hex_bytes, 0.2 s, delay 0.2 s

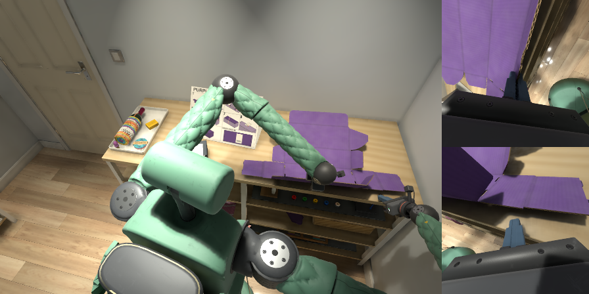R 672 1059 606, -20 62 76, 97 0 25, 0. L 358 977 661, 9 88 46, -16 47 -87, 3. Base. Camera 1902, -5 74 68, 100 7 0

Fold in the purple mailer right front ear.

8BA7C18A97F1802813FFC80981B8477FC7EA80FFFF7FF8007FE
